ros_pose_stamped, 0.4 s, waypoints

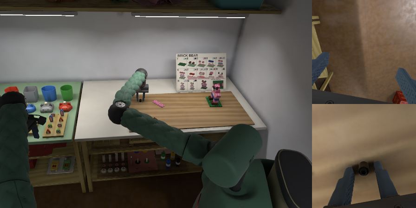R 598 -910 27, 0 1 -100, 96 27 0, 33. L 865 -52 326, 0 0 -100, 0 100 0, 110. Base. Camera 268 564 1071, 12 -81 -58, -98 -18 6
right_pose: {position: {x: 0.5980, y: -0.9098, z: 0.0275}, orientation: {x: -0.605, y: -0.797, z: -0.002, w: 0.001}}
right_gripper: {position: 0.0332}
left_pose: {position: {x: 0.8651, y: -0.0517, z: 0.3258}, orientation: {x: 0.000, y: -1.000, z: -0.001, w: 0.001}}
left_gripper: {position: 0.1100}
base: {forward: 0.0000, left: 0.0000, turn_left: 0.000}

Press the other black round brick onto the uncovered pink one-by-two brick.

right_pose: {position: {x: 0.5982, y: -0.9096, z: 0.0276}, orientation: {x: -0.605, y: -0.797, z: -0.001, w: -0.002}}
right_gripper: {position: 0.0003}
left_pose: {position: {x: 0.8649, y: -0.0516, z: 0.3261}, orientation: {x: 0.000, y: -1.000, z: -0.001, w: 0.001}}
